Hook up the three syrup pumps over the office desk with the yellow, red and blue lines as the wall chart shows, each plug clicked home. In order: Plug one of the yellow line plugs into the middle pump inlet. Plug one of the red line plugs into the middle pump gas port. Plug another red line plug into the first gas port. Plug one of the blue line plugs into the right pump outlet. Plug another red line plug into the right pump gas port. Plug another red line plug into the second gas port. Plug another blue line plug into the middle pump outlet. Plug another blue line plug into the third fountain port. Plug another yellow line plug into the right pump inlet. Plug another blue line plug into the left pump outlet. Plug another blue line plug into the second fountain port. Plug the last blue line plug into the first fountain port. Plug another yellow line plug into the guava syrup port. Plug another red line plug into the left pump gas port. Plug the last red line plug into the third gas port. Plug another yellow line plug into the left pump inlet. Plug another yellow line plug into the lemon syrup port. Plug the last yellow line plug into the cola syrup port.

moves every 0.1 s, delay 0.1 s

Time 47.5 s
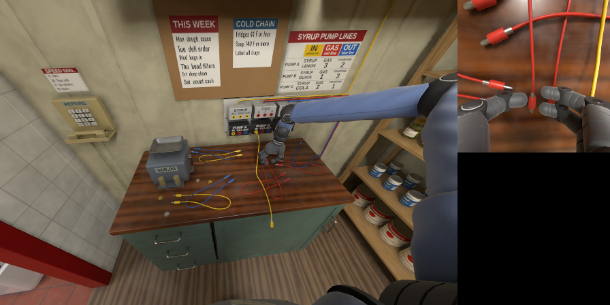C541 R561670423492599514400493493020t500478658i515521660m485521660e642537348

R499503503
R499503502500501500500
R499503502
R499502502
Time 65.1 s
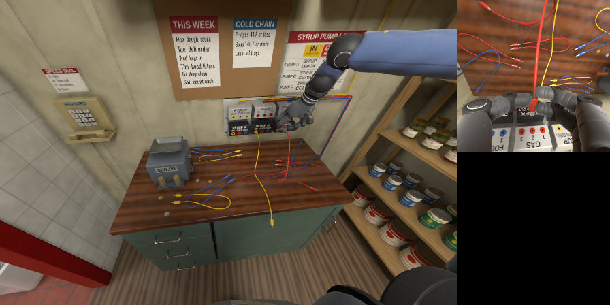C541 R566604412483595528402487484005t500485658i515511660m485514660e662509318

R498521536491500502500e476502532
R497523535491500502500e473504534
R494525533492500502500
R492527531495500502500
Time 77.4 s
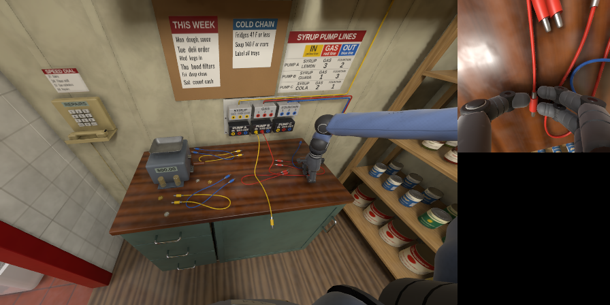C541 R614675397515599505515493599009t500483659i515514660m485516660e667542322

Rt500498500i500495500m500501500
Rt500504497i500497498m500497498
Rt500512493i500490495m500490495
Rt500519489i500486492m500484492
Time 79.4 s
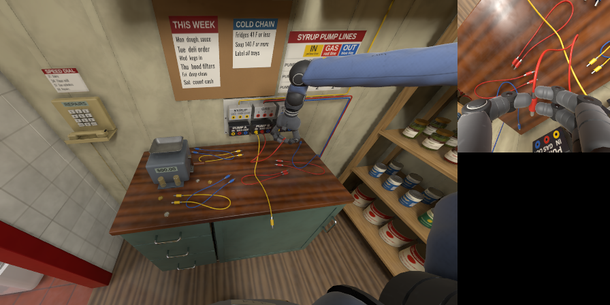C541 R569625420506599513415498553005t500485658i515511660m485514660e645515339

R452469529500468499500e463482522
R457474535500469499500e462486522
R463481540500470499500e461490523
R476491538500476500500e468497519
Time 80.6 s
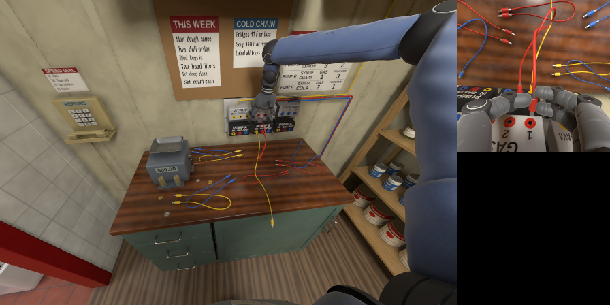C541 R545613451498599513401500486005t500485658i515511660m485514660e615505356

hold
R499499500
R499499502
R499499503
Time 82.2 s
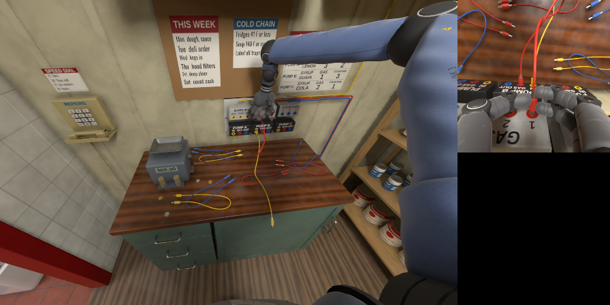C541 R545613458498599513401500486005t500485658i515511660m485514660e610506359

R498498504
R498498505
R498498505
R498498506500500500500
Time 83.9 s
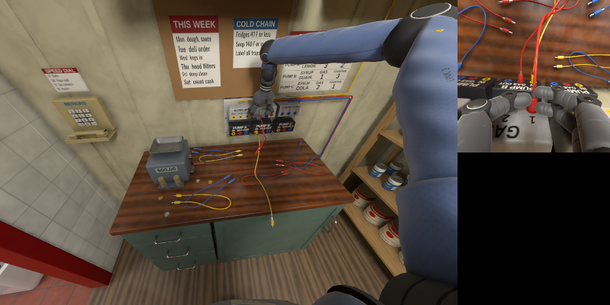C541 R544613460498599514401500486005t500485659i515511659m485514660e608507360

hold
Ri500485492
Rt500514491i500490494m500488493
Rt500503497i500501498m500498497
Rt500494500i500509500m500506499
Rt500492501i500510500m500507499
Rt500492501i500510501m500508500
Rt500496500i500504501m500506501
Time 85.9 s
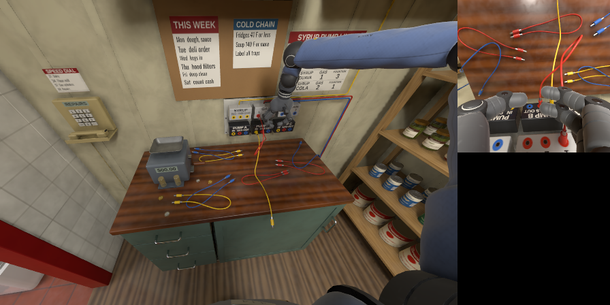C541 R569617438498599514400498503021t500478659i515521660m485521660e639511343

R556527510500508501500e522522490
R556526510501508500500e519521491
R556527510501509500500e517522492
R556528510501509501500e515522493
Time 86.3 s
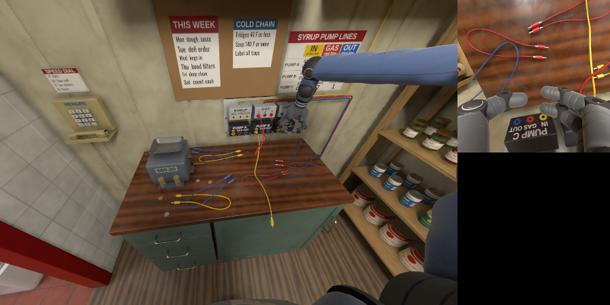C541 R591628442499599513401497514021t500478659i515521660m485521660e646518339

R556530510501509501500e512523496
R555531510501509500500e510523497
R550535510501509500500e506525501
R545540509501509500500e503525503
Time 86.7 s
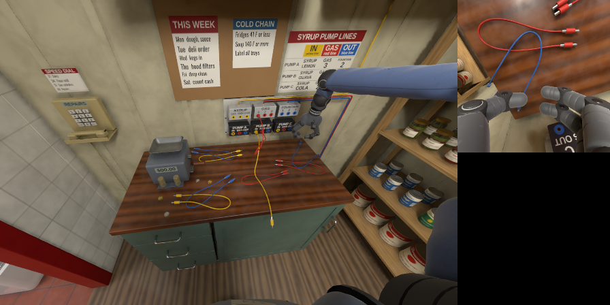C541 R618643448499599514404495529021t500478659i515521660m485521660e652529336

R529547514502509500500e493529514
R511549523502508500500e482532524
R500539535502507500500e469527533
R496523543502506500500e461526537
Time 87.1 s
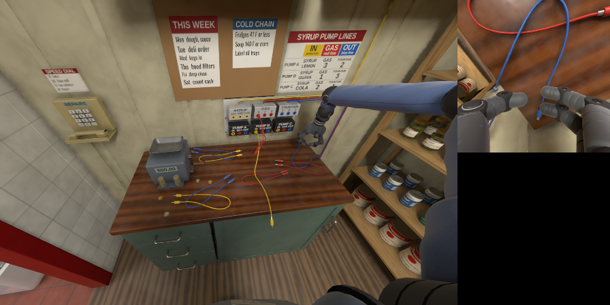C541 R629664456499599514409494541021t500478659i515521660m485521660e645539345

R495511538502504499500e466529531
R496505526
R498501512
R497498503501500500500
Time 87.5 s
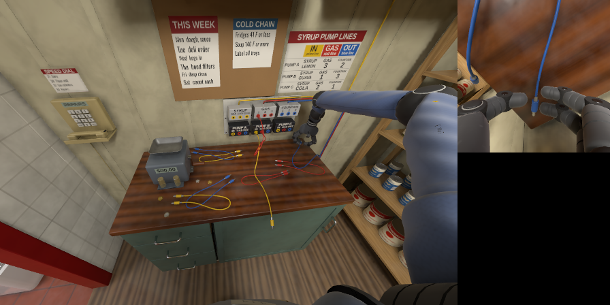C541 R629670470500599515411494545021t500478659i515521660m485521660e637547352

R498497499
R498498499
hold
R497499501
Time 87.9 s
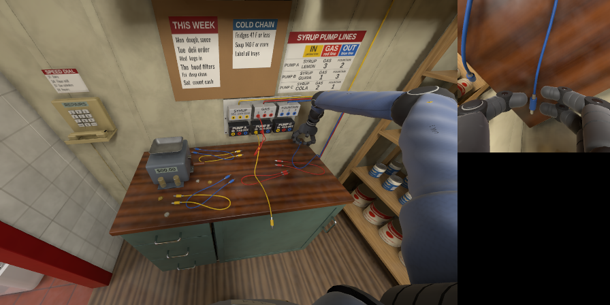C541 R628671471500599515411493545021t500478659i515521660m485521660e635547354

R498501502500501500500
R498502502500502500500
R498502501501503500500
R499501501
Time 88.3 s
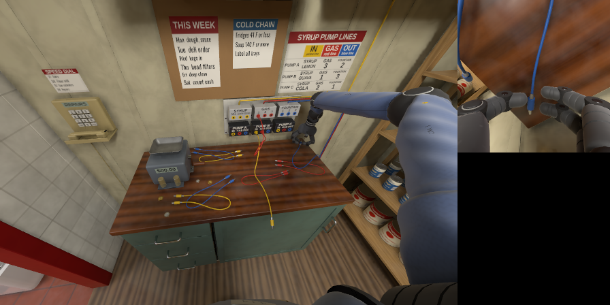C541 R628672472500599515412493547021t500478659i515521660m485521660e634549354

R500501501
R500502502
R501502502
R501502502
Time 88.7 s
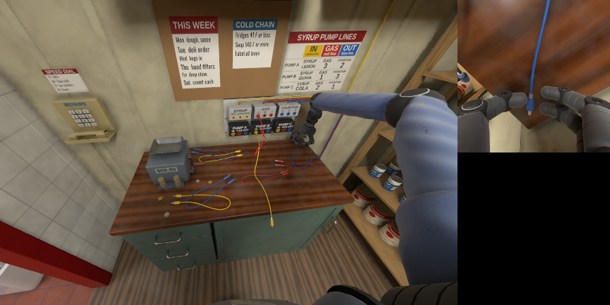C541 R628673474500599516413493548021t500478659i515521660m485521660e633550355

R500501502
R500501502
R500501501
R499502499
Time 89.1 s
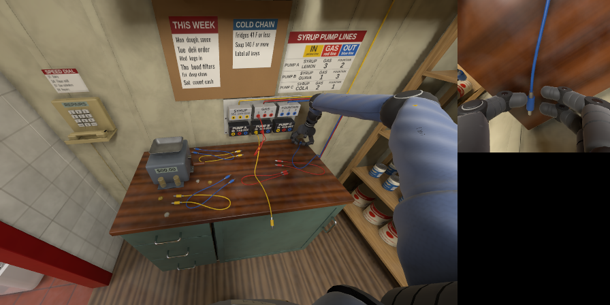C541 R629675475501599516413493548021t500478659i515521660m485521660e631551357

R499502498
R499501498
R499498498
hold
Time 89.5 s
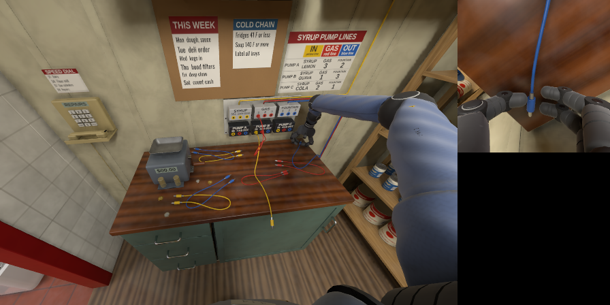C541 R629676475501599516413493548021t500478659i515521660m485521660e631552357

hold
hold
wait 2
Rt500503500i500496500m500497500
Rt500504500i500495500m500495500
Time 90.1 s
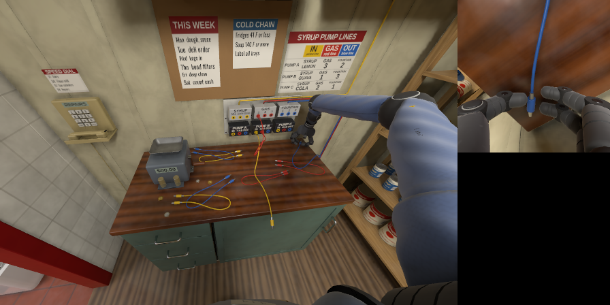C541 R629676475501599516413493548021t500478659i515521660m485521660e631552357

Rt500504500i500495500m500495500
Rt500504500i500495500m500495500
Rt500503500i500495500m500495500
Rt500503500i500495500m500495500
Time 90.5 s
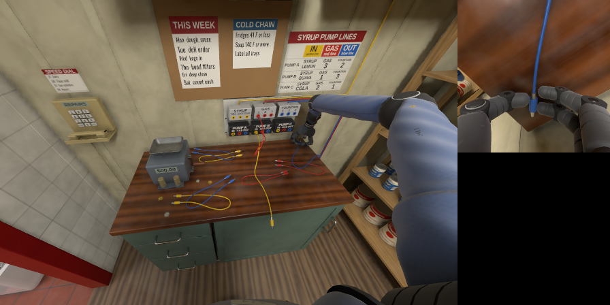C541 R629676475501599516413493548010t500483659i515515660m485516660e631552357

Rt500498500i500495500m500500499
Rt500500499i500499500m500499499
R500497498t500504498i500498499m500497499
R501486493t500505498m500496499
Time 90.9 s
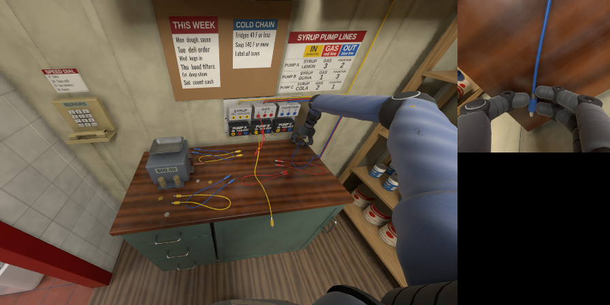C541 R629676475501599516413493548009t500482659i515512660m485514660e631552357

R502473487
R504457480500499500500i500498498
R504447473499498500500t500504498i500497498m500496498
R503442469500496500500e525471477
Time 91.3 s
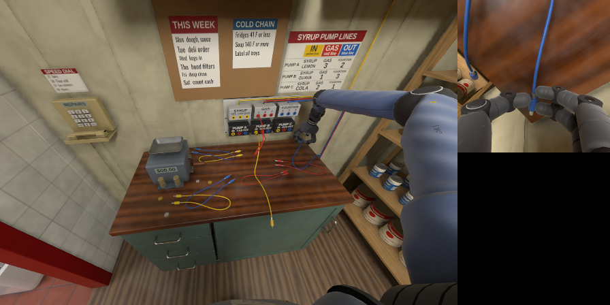C541 R630663469501599516412493547006t500484659i515512660m485513660e642542348

R501441467499495500500t500505498i500497499m500495498e524470474
R499442465499496500500t500505497i500496498e523474473
R497443463499496500500t500506497m500494497e522478473
R497443462498495500500i500495498e520480473
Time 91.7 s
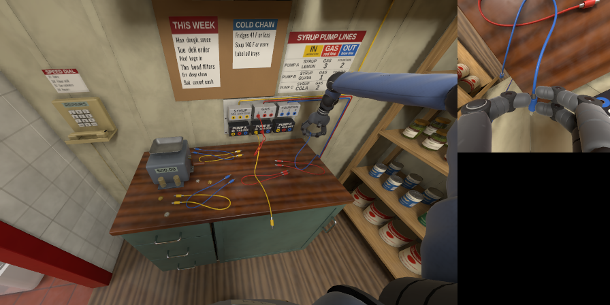C541 R631641457500599517410493542006t500484659i515511660m485514661e652532337

R496443462499495500500t500507497m500493497e519483473
R495444461503496501500e527488461
R495444460509496502500t500508495i500494497m500492496e535497450
R496446461513496502500
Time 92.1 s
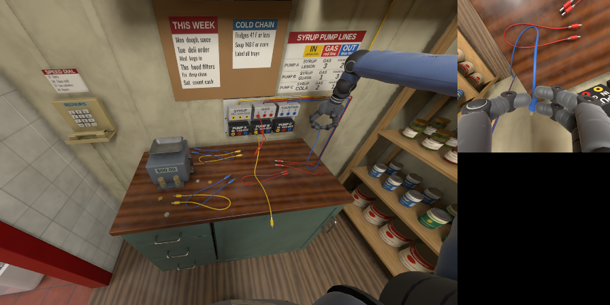C541 R630618441499598520407492536005t500484659i515511660m485514661e664524320

R495449462516496502500t500509495m500491496
R494450463518496502500
R493448462519495502500t500510494i500493496m500490495
R491446461520495501500
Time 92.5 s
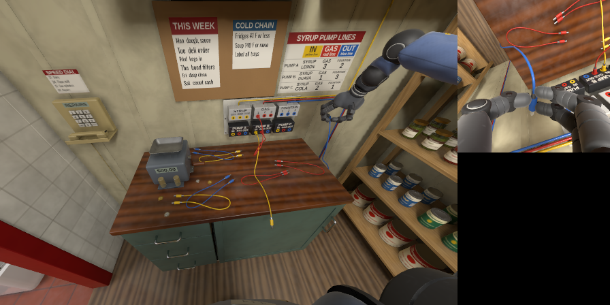C541 R627593424494589546405481526005t500484659i515510660m485513661e684535288

R489445462521496501500t500512493i500492496m500489494
R485444465521496501500
R480443468521496501500
R476444472517496500500t500513492i500491495m500488494
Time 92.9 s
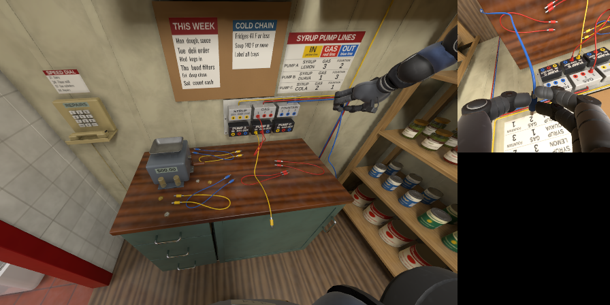C540 R622569410490570571404474513005t500484659i515510660m485513661e690549268

R472444475512496499500
R467443479508496499500t500514491i500490494m500487493
R464444482505496498500
R462446484500496497500e491462523
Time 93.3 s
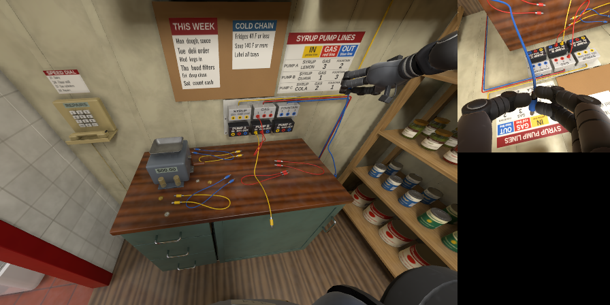C540 R610545400487557581403474503005t500484659i515510660m485513661e690545270

R462452485495497497500t500515490i500489493m500486492e488451526
R477474489495497496500e492468515
R504516497498496496500t500516490i500488494m500485492
R526550506498496497500
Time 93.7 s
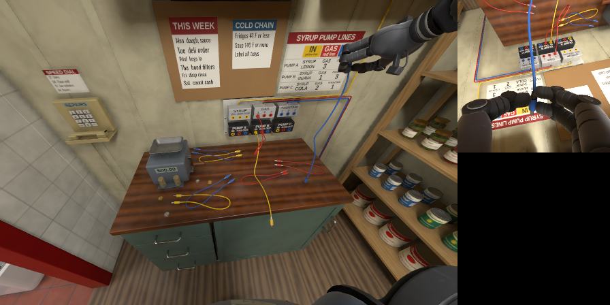C540 R600531395487560579402479500005t500484659i515510660m485513661e687531276

R532558510495497497500t500517489i500487493m500484491
R526558514492497496500
R518557516490496496500t500519488i500487492m500483491
R513557518488496495500
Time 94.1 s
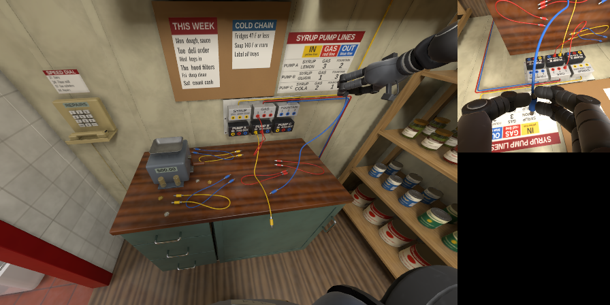C540 R612559401486568572401484496004t500484660i515510660m485513661e689546270

R511558520486497495500t500520487i500486491m500482490
R509557523483497495500e492481526
R506557525479497494500t500521486i500485491m500481489
R501552527479497494500
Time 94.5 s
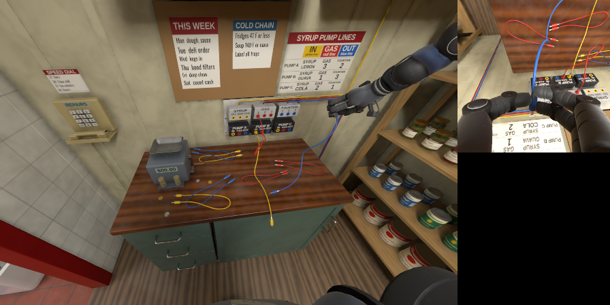C540 R617582409487582556401489493004t500485660i515510660m485513662e688542278

R495551529480497494500
R492545530482497494500e467472562
R488541530483497495500e461473564
R485537530485498496500
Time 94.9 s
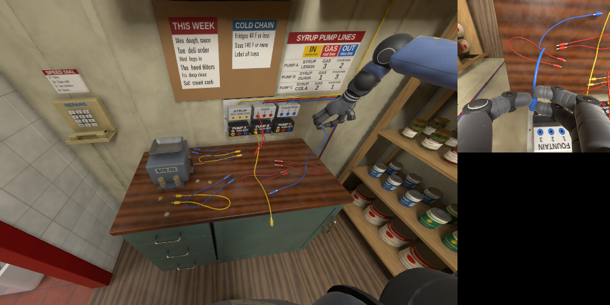C541 R616608422493596525401495490004t500485660i515510661m485514662e672525309

R482539533490498496500
R480543537496498497500
R481544540501499498500
R483543542502500498500e467514541
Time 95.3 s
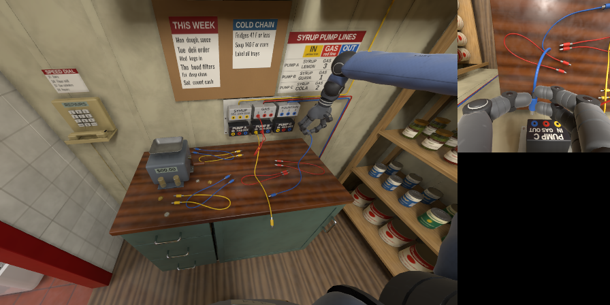C541 R610624435496599512401498487004t500485660i515510661m485514662e659523327

R487536542e466512538
R491528539502500499500
R495517530
R496507521
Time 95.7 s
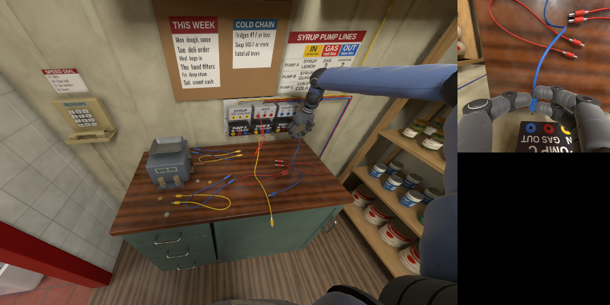C541 R604643455498599512401500487004t500485660i515510660m485514662e642529346

R498499510
R499497502
hold
hold
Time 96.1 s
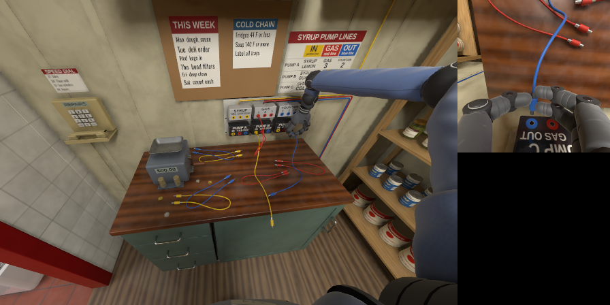C541 R604644459498599513401500487004t500485660i515510660m485514662e640530347

hold
hold
hold
R500498498
hold
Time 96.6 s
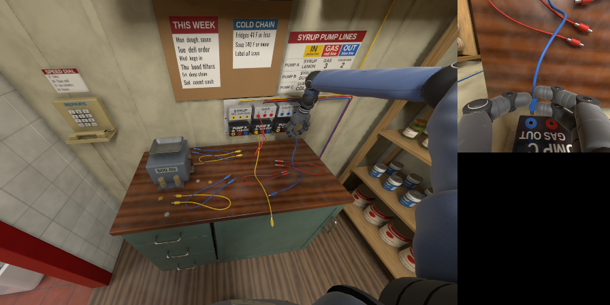C541 R604644459498599513401500487004t500485660i515510660m485514662e640530347

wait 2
R500498499
R499498501502500500500
R499498503
R499498503503500500500
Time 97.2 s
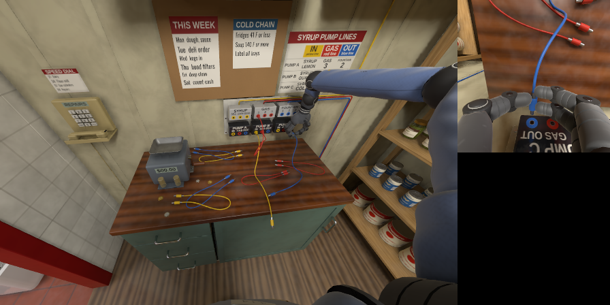C541 R604644460498599514401500487004t500485660i515510660m485514662e641530347

R499498504503500500500
R499498503503500500500
R499498503503500500500
R499498503503500500500
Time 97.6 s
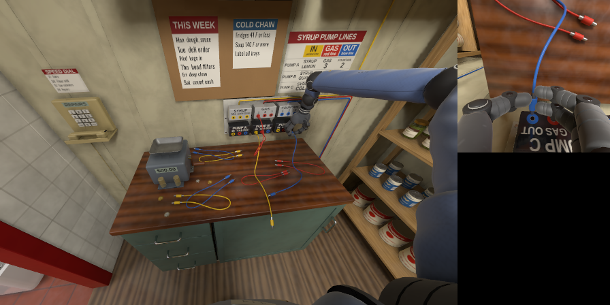C541 R604644462498598518401500487004t500485660i515510660m485514662e642531346

R498498503
R498498503
R498498504
R498498504
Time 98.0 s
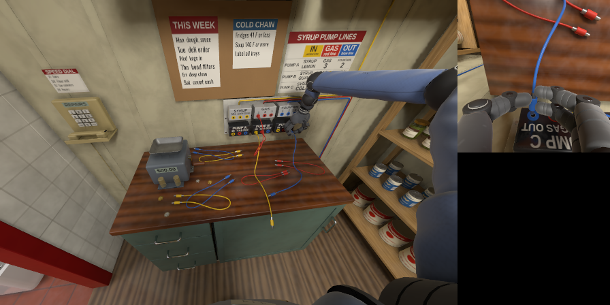C541 R604644464498598521401501487004t500485660i515510660m485514662e641531347

R498498504
R499499504
R499499505
R499499505
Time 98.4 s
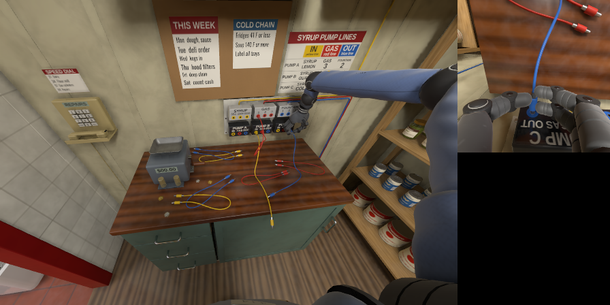C541 R603644466498598521401501487004t500485660i515510661m485514662e640531348

R499499505
R499499507
R499499508501500500500
R499499509
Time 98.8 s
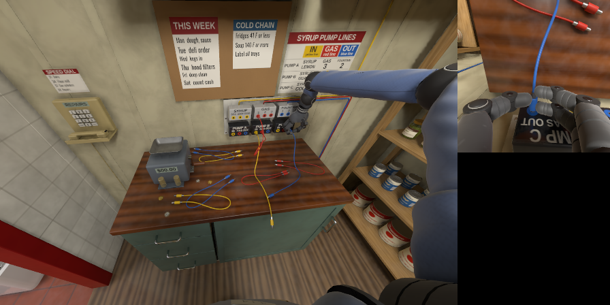C541 R603644468498598520401501487004t500485660i515510661m485514662e639532350

R499499507
R499499504
hold
R500499503
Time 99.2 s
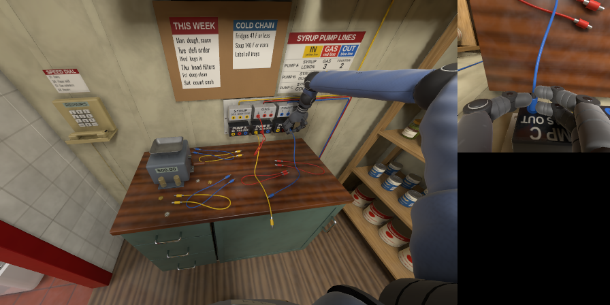C540 R603644469498598521401501487004t500485660i515510661m485514662e639532350

hold
hold
R499498499
hold
R499498499500500500500
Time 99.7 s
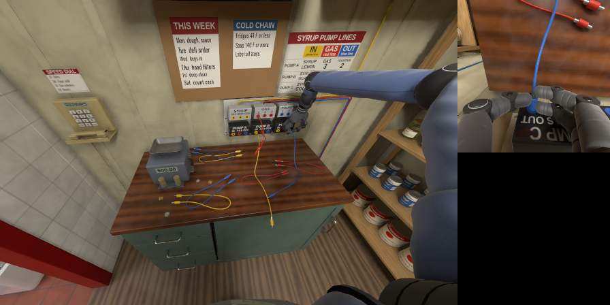C541 R603643468498598521401501487004t500485660i515510660m485514662e639532349

hold
R499497498
hold
hold
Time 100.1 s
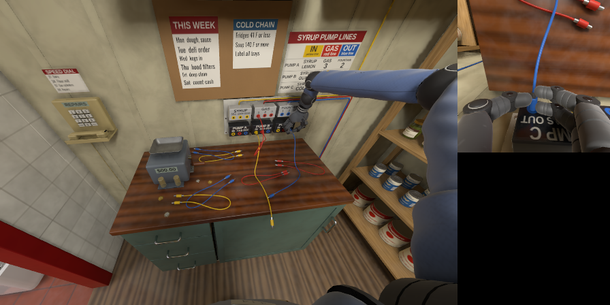C541 R603643468498598521401500487004t500485660i515510661m485514662e640532348

hold
Ri500484490m500480488
Rt500515490i500489493m500485491
Rt500503496i500501497m500497495
Rt500493499i500510499m500506497
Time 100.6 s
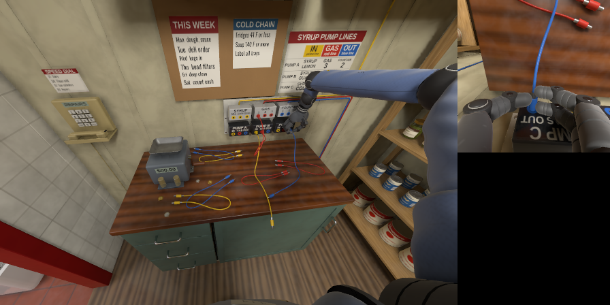C541 R603643468498598521401501487004t500485660i515510660m485514662e640532348

Rt500492500i500511500m500507498
Rt500491501i500510501m500508500
Rt500496500i500504501m500504501
Rt500499499m500501500
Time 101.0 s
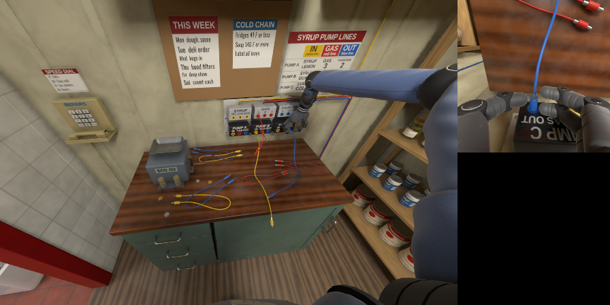C541 R603643468498598521401500487022t500477659i515521660m485522660e640532348

R499498498t500501499
R500490495t500501500
R501481490
R502478479499498500500
R502480468499494500500
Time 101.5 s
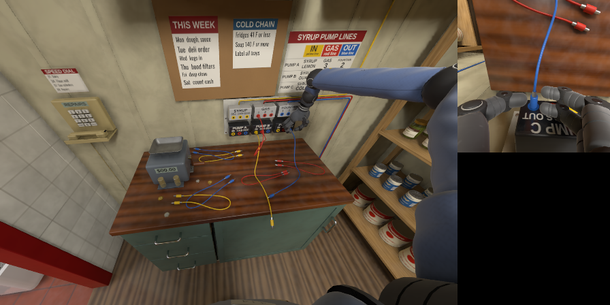C541 R604640466498598522401501487021t500477659i515521660m485521660e642530346

R496485461499484501500
R489492455497474501500e521495478
R481499450496466501500e517495481
R474506448496462501500e514499485
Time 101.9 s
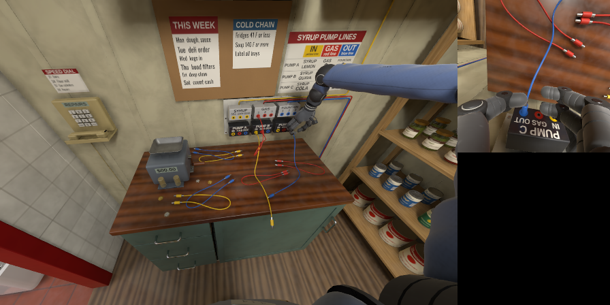C541 R601634448491598518409499459021t500478659i515521660m485521660e654526334

R474524456496460501500e504507498
R478541468495460500500e493511511
R483552481495461500500e483514522
R488552492496465500500
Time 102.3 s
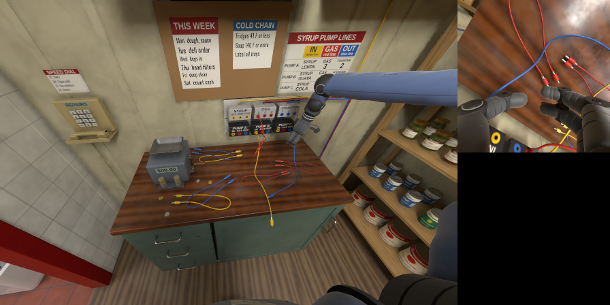C541 R592644432485599507441496419021t500478659i515521660m485521660e655528334

R492544497498474500500e483523522
R495533498499483499500e489523515
R496525497500492500500e493521510
R496521498e494517508
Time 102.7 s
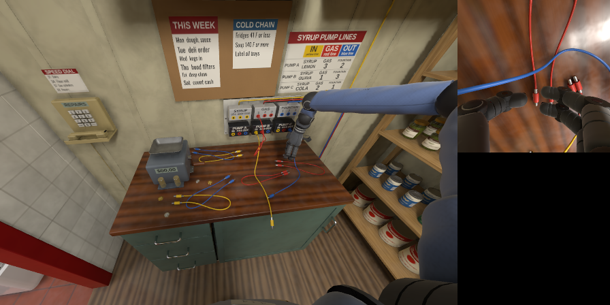C541 R589664429485599496478492403021t500478659i515521660m485521660e648536342

R498513498501500500500
R498504499
hold
R499498499
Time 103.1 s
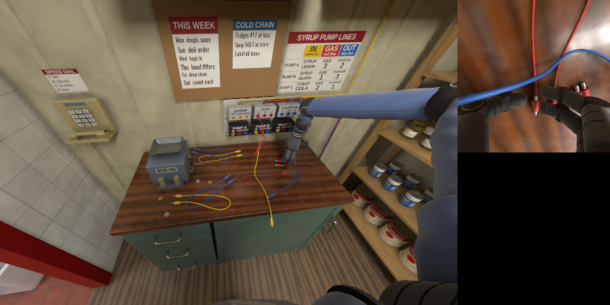C541 R588670429484599496480493402021t500478659i515521660m485521660e647539343

hold
hold
R499498498500499500500
R499499496500497499500
R498500495500497499500
